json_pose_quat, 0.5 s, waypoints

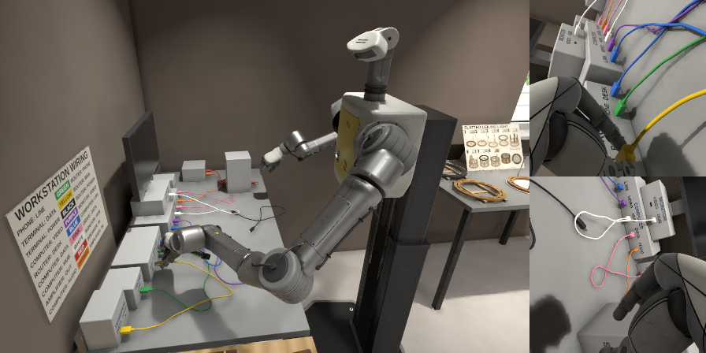R 362 -497 143, 26 -46 -85, 87 50 0, 19, tips 15 26 134, 16 76 135, 7 47 80, -11 44 71. L 733 91 63, 56 3 -83, -20 97 -10, 5, tips 16 -35 134, 18 -64 135, 7 -49 68, -12 -46 60. Base. Camera 403 925 776, -2 -91 -42, -100 2 1
{"right": {"position": [0.362, -0.497, 0.143], "rotation": [0.240, 0.479, 0.832, -0.140], "gripper": 0.019, "thumb": [0.015, 0.026, 0.134], "index": [0.016, 0.076, 0.135], "middle": [0.007, 0.047, 0.080], "ring": [-0.011, 0.044, 0.071]}, "left": {"position": [0.733, 0.091, 0.063], "rotation": [0.291, -0.111, 0.950, -0.017], "gripper": 0.005, "thumb": [0.016, -0.035, 0.134], "index": [0.018, -0.064, 0.135], "middle": [0.007, -0.049, 0.068], "ring": [-0.012, -0.046, 0.060]}, "base": [0.000, 0.000, 0.000]}

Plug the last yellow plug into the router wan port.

{"right": {"position": [0.362, -0.497, 0.142], "thumb": [0.014, 0.027, 0.134], "index": [0.016, 0.075, 0.135]}, "left": {"position": [0.739, 0.092, 0.038], "rotation": [0.297, -0.130, 0.946, -0.010], "gripper": 0.000, "thumb": [0.011, -0.049, 0.130], "index": [0.019, -0.050, 0.130], "middle": [0.007, -0.048, 0.067], "ring": [-0.012, -0.047, 0.060]}}
